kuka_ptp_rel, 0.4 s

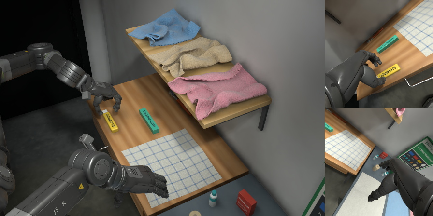R joints 36 117 -14 131 96 -54 38, 381 -367 989, 0 0 -100, 100 0 0, 96, tips 15 -12 123, 21 106 124, 4 106 125, -13 107 122, -28 104 102. L joints 75 39 -67 128 43 -100 74, 459 114 854, 0 0 -100, -100 0 0, 42, tips 15 -18 124, 24 -76 125, 6 -76 125, -10 -40 66, -22 -39 60. Torso joints 190. Base. Camera 207 -861 1771, 32 66 -68, 89 -45 -1

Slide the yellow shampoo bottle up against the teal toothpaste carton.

L: PTP_REL {A1 -4.65, A2 0.14, A3 -3.19, A4 -1.22, A5 -6.26, A6 3.91, A7 0.55}
L: GRIP(43.8)
